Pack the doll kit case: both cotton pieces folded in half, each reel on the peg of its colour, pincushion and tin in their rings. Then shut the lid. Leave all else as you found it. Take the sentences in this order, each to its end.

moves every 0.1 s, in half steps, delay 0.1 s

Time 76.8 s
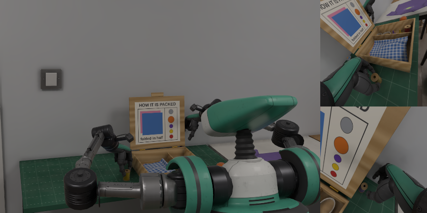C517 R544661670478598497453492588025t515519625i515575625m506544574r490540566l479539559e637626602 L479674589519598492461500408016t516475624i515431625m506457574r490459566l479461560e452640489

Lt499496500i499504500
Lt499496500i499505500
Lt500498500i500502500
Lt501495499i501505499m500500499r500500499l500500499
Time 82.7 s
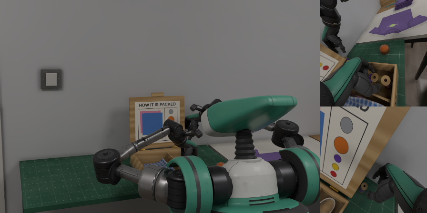C517 R544661670478598497453492588025t515519625i515575625m506544574r490540566l479539559e637626602 L548673609517598489449500414022t515479624i515427625m507457573r490460566l478460559e466643536

L500496500
L500482500l501500501
L498462499
L493438497502496501500
L480426491502492501500
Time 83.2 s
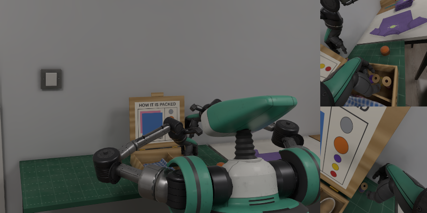C517 R544661670478598497453492588025t515519625i515575625m506544574r490540566l479539559e637626602 L547668609517598489449500414022t515479624i515427625m507457574r490460566l479461560e466641536

L447444480505484503500
L415472470507476503500e456486427
L398486469505476503500e454490413
L395484469503480503500
